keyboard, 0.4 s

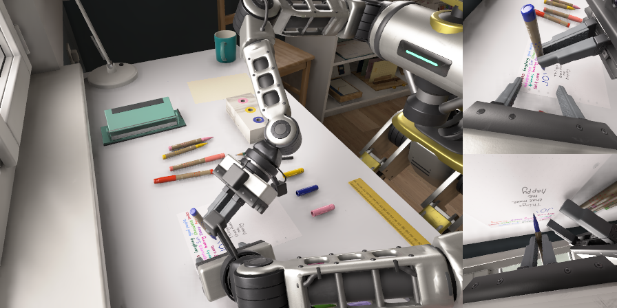R -52 481 376, -65 54 -53, 63 0 -78, 11. L -31 520 336, -27 69 67, 93 0 37, 70. Base. Camera 536, -2 64 77, 100 3 0

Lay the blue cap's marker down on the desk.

R> d12 x10
